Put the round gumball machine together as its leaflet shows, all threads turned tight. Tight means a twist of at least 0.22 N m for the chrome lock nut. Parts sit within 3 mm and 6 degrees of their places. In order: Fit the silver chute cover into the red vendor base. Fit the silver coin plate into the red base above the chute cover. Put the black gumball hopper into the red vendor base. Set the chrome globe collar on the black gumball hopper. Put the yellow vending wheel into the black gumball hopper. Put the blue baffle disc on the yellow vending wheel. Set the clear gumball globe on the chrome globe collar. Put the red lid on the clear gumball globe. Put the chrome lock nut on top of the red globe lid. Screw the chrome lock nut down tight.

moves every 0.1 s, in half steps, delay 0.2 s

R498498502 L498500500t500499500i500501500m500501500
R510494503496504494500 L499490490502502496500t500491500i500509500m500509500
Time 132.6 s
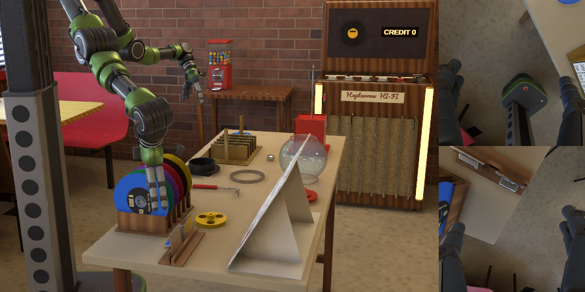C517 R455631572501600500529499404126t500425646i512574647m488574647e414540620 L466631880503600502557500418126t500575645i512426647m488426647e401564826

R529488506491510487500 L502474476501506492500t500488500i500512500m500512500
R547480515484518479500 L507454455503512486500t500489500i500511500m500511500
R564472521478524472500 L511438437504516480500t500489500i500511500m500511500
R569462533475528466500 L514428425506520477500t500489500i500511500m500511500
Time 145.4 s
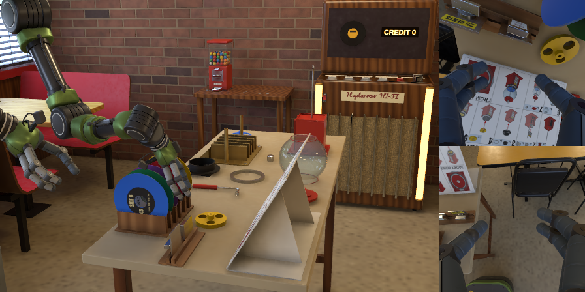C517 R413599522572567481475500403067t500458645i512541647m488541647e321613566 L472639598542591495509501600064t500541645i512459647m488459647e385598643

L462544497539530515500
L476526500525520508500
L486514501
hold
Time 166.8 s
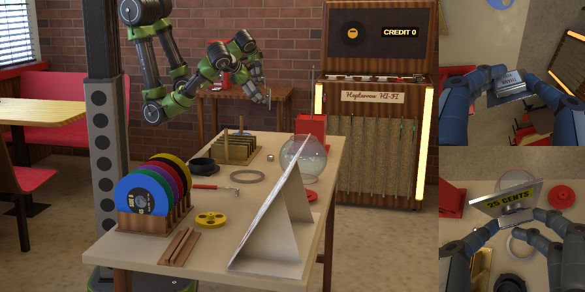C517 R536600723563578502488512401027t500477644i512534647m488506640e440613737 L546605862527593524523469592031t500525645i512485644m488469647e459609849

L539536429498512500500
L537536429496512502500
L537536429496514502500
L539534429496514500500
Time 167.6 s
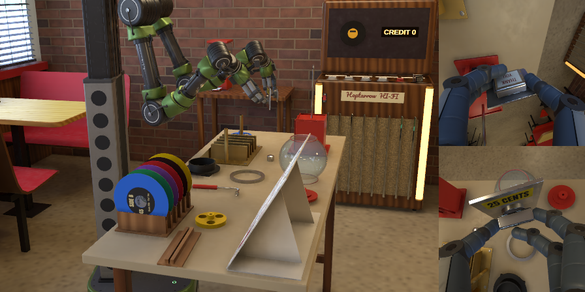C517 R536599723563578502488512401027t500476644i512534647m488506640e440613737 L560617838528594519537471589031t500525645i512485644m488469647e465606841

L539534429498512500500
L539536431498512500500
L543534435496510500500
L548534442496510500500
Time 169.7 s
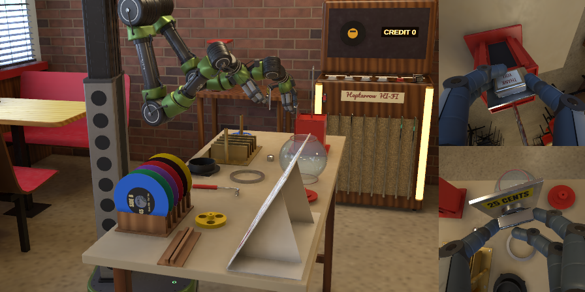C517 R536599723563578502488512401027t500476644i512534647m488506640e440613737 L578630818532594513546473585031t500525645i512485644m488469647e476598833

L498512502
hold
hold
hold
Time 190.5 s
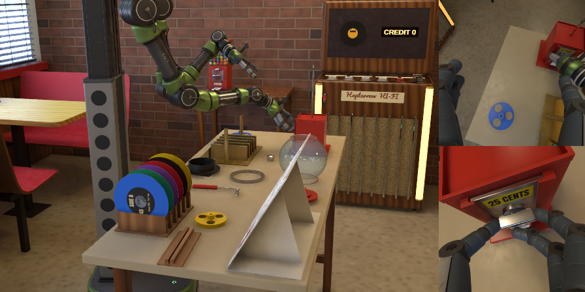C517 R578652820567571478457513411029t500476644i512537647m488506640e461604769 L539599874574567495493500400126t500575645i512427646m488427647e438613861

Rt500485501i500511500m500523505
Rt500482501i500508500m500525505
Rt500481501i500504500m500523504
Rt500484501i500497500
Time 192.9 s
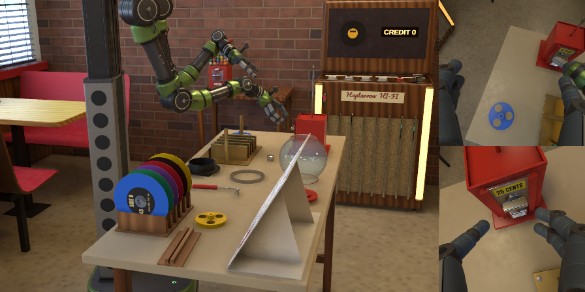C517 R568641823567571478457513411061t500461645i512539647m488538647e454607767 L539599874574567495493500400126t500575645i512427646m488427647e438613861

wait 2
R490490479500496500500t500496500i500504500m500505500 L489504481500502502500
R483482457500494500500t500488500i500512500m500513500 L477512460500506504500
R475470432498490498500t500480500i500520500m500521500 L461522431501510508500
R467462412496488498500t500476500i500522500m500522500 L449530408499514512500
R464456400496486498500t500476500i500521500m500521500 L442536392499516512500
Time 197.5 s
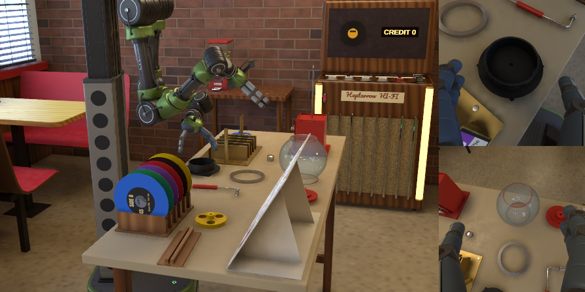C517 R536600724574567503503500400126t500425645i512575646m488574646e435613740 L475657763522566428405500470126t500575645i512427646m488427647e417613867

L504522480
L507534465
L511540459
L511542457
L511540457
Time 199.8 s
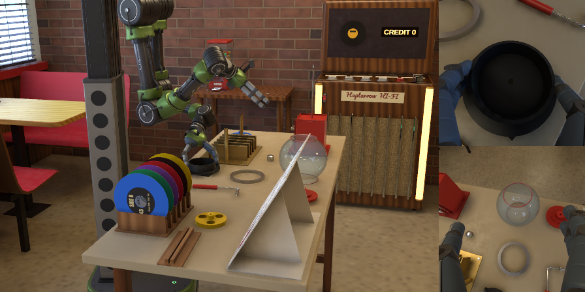C517 R536600724574567503503500400126t500425645i512575646m488574646e435613740 L479669751522566429405500470104t500560646i512442648m488434647e426614858

hold
L498480502
L498460502
L502432500500498500500
L506412498500492500500
L516394493500484498500
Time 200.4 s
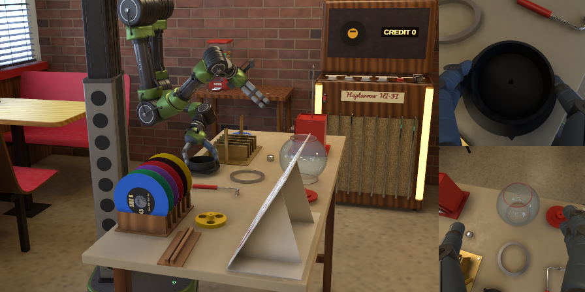C517 R536600724574567503503500400126t500425645i512575646m488574646e435613740 L479666751522566429405500470104t500560646i512442647m488434647e426614859

L523382490500474498500
L533372489500468500500
L540364493500462500500
L548362496500460500500
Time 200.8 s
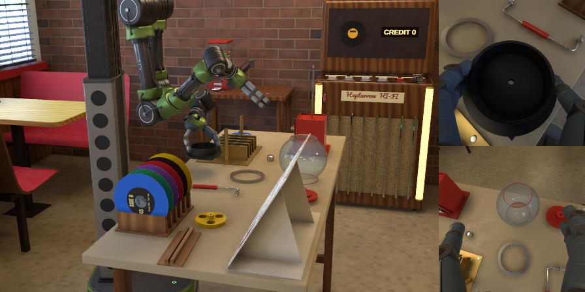C517 R536600724574567503503500400126t500425645i512575646m488574646e435613740 L482650750529567431408500462104t500560646i512442647m488434647e425614860

L552362502502458498500
L561366511502458498500
L568372521502456498500
L575380533500456498500
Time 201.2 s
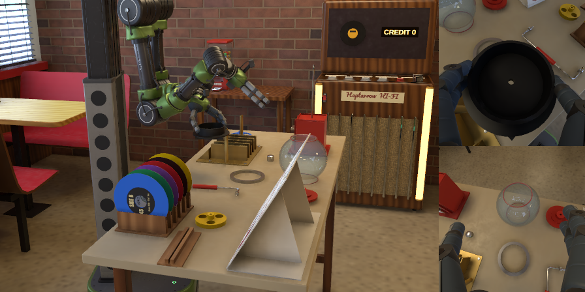C517 R536600724574567503503500400126t500425645i512575646m488574646e435613740 L490630749543567439418501443104t500560646i512442647m488434647e427614858

L581386540500458498500
L588394550500460498500
L592402555500460498500
L597410561500462498500
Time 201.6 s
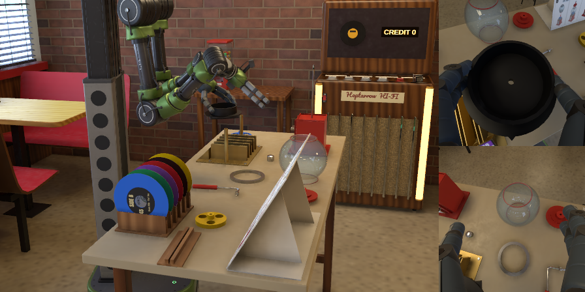C517 R536600724574567503503501400126t500425645i512575646m488574646e435613740 L502611754556567451433502426104t500560646i512442647m488434647e431614853

L601414563500462498500
L603420564500464498500
L603422564500464496500
L605424564500464496500
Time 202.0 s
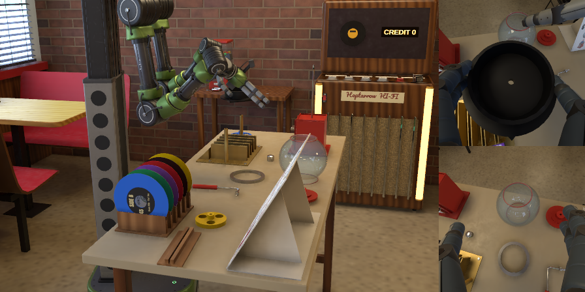C517 R536600724574567503503500400126t500425645i512575646m488574646e435613740 L517598764565567463449502414104t500560646i512442647m488434647e439613846

L607424562500466496500
L609426562500466498500
L611426558500466498500
L610426556500464498500
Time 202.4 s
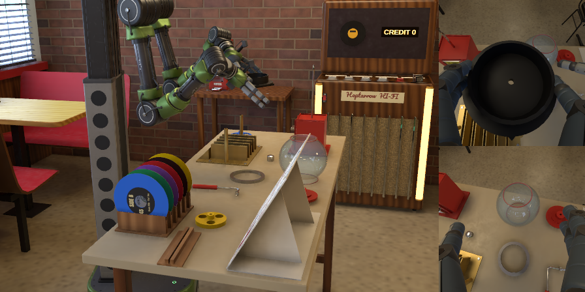C517 R536600724574567503503500400126t500425645i512575646m488574646e435613740 L534586774571566476466503406104t500560646i512442647m488434647e449610840

L610430554498464498500
L608432552498464498500
L608436550498464498500
L608442550498464498500
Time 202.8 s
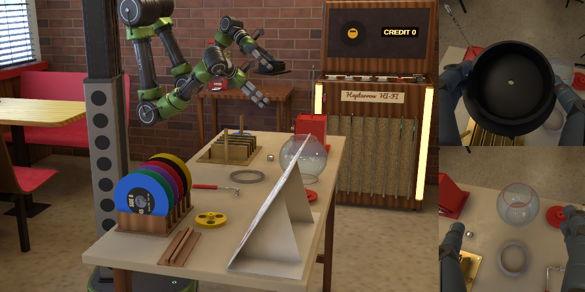C517 R536600724574567503503500400126t500425645i512575646m488574646e435613740 L552575783575566489484502401104t500560646i512442647m488434647e463605835

L608450552498462498500
L608460556498460498500
L607472560498458500500
L605486566498458500500
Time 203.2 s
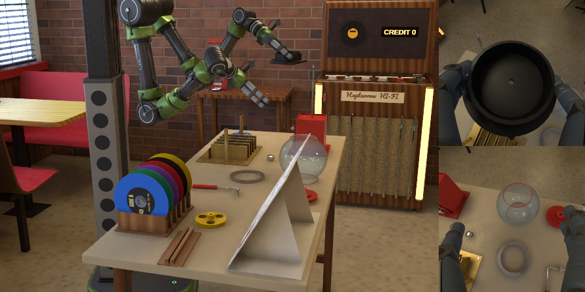C517 R536600724574567503503500400126t500425645i512575646m488574646e435613740 L569567791576565504503501400104t500560646i512442647m488434647e476598832

L602498571498460500500
L596508573498460500500
L588518572500464500500
L567532559500470500500
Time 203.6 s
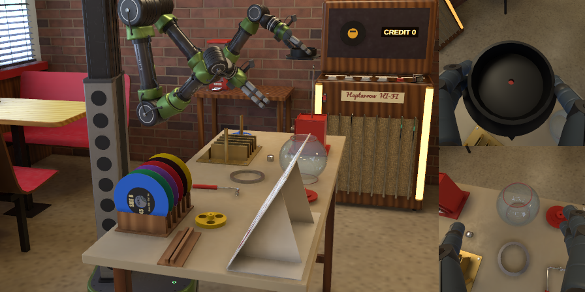C517 R536600724574567503503501400126t500425645i512575646m488574646e435613740 L586565801572566519525501403104t500560646i512442647m488434647e485591831

L543540541500480500500
L522534524
hold
hold
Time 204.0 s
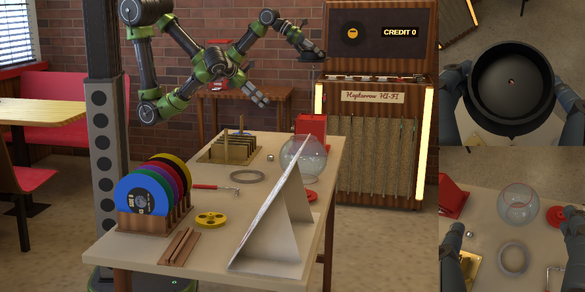C517 R536600724574567503503500400126t500425645i512575646m488574646e435613740 L596570810568567530540501408104t500560646i512442647m488434647e489588833

hold
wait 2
L496500502
L496502502498500500500
L496504504
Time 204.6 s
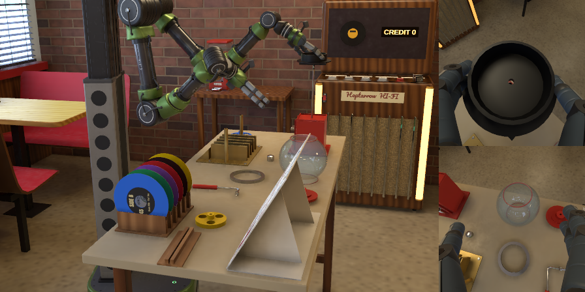C517 R536600724574567503503500400126t500425645i512575646m488574646e435613740 L597572811568566531541500409104t500560646i512442647m488434647e489589833

L496504504
L498506502
L498508502
L498512502
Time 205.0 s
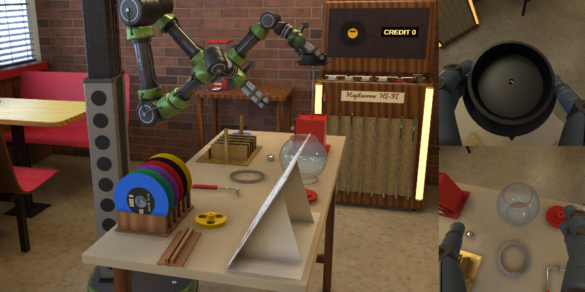C517 R536600724574567503503500400126t500425645i512575646m488574646e435613740 L597573811568567530541500409104t500560646i512442647m488434647e488589834

L496512502
hold
hold
hold
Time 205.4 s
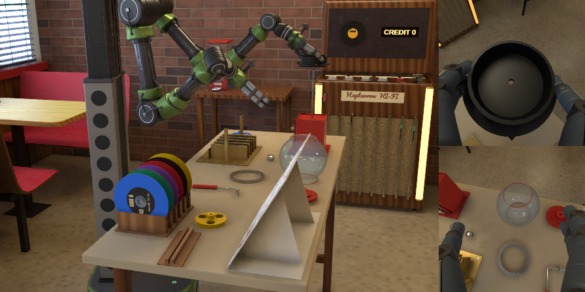C517 R536600724574567503503500400126t500425645i512575646m488574646e435613740 L597575811568567530541500409104t500560646i512442647m488434647e488590834

hold
L498510500500500502500
L498524500
L498544500
L498560502
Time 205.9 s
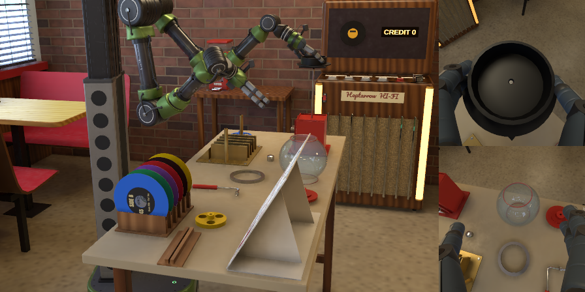C517 R536600724574567503503500400126t500425645i512575646m488574646e435613740 L597575811568567530541500409104t500560646i512442647m488434647e487590834

L498572502t500471500m500533502
L496582502
L496584502
L496584502
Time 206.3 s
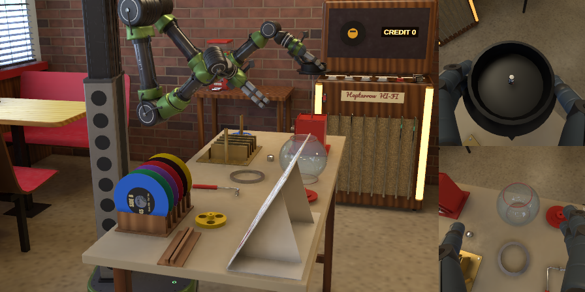C517 R536600724574567503503500400126t500425645i512575646m488574646e435613740 L597584811567567531541500409104t500560646i512442647m488434647e484593835

L496584502
L496586502
L496586502
L498586502
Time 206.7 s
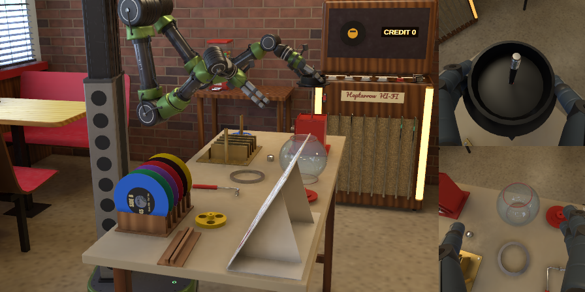C517 R536600724574567503503500400126t500425645i512575646m488574646e435613740 L597597811567567531541500409104t500560646i512442647m488434647e479597837

L498584500
L498584500
L496584500
L496584502
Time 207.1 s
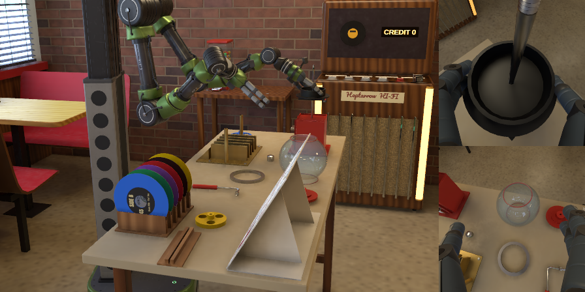C517 R536600724574567503503500400126t500425645i512575646m488574646e435613740 L597611811567567531541500409104t500560646i512442647m488434647e475600839

L496578502
L498566502
L498552502
L496536502
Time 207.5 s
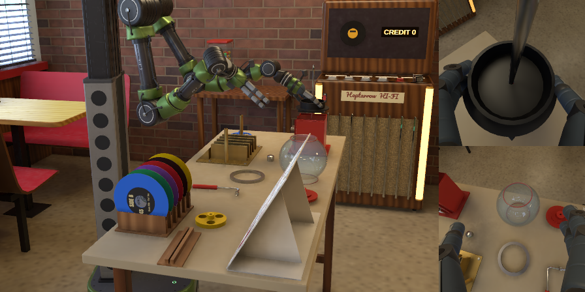C517 R536600724574567503503500400126t500425645i512575646m488574646e435613740 L597624811567567531541500409104t500560646i512442647m488434647e472602840

L496522502
hold
hold
hold
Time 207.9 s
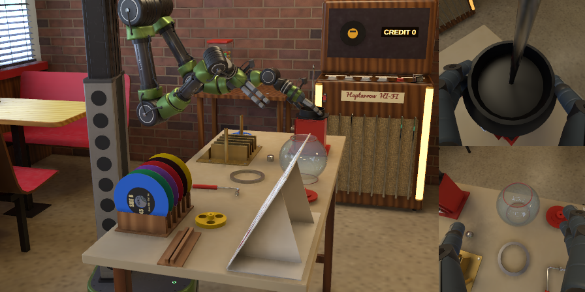C517 R536600724574567503503500400126t500425645i512575646m488574646e435613740 L597631811567567531541500409104t500560646i512442647m488434647e471602840

Lt500478501i500517501m500525503
Lt500493501i500506501m500508502
Lt500501500i500499500m500499500
Lt500502500i500498500m500497500
L498498500t500503500i500497500m500496500
Lt500504500i500496500m500495500
Lt500511500i500489500m500495500
hold
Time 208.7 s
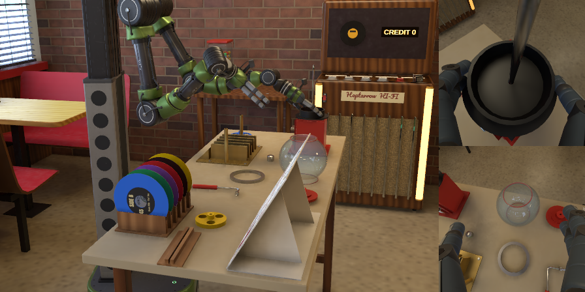C517 R536600724574567503503500400126t500425645i512575646m488574646e435613740 L597632811567567531541500409111t500563645i512439647m488430647e471602840

hold
L498498502
Lm500502500
L496498502
L494496500
L488488497
L477478492
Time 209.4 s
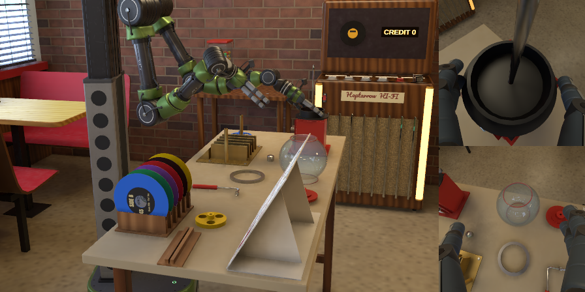C517 R536600724574567503503500400126t500425645i512575646m488574646e435613740 L597632811567567530541500409126t500574645i512428647m488428647e471602840

L465464487
L452454481
L450450482
L455456483
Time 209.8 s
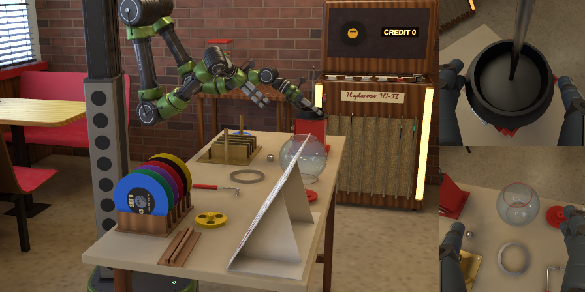C517 R536600724574567503503500400126t500425645i512575646m488574646e435613740 L594629810567567530541500409126t500574645i512428647m488428647e469603840

L467468488
hold
hold
hold
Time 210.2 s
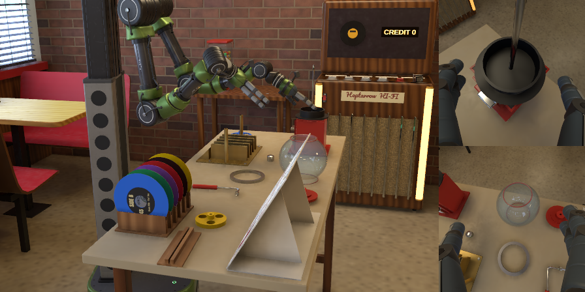C517 R536600724574567503503500400126t500425645i512575646m488574646e435613740 L588623807567567530541500409126t500574645i512428647m488428647e466605840

L498498502
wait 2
Rt500495498i500504498m500505498
Rt500486493i500514493m500514493
Rt500478486i500523487m500523487
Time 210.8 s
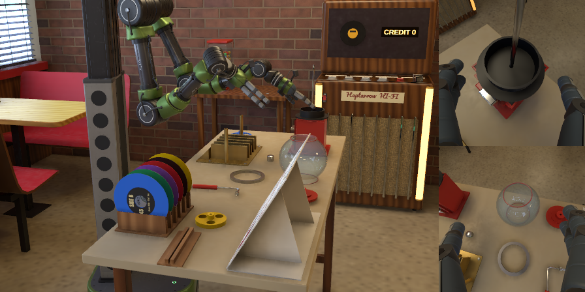C517 R536600724574567503503500400126t500425645i512575646m488574646e435613740 L587622807567567531541500409126t500574645i512428647m488428647e465605840

Rt500477484i500523484m500524484
Ri500516488
Rt500492493
hold
